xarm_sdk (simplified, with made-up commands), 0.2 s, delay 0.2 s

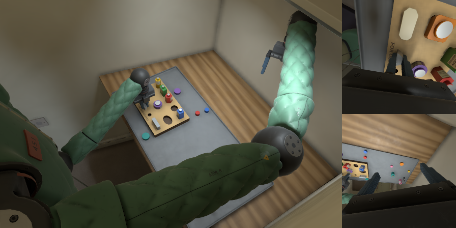R 974 -127 367, -24 -12 -96, 35 -93 3, 110. L 594 292 48, 0 0 -100, 99 -14 0, 15. Camera 233 -410 1085, 34 46 -82, 79 -61 -1
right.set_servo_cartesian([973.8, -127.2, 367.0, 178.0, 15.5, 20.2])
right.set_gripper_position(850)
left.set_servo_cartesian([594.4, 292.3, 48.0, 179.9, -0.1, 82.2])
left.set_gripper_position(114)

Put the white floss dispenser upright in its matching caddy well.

right.set_servo_cartesian([973.8, -127.4, 367.0, 178.0, 15.5, 20.2])
left.set_servo_cartesian([594.4, 292.1, 47.0, 179.9, -0.1, 82.2])
left.set_gripper_position(230)
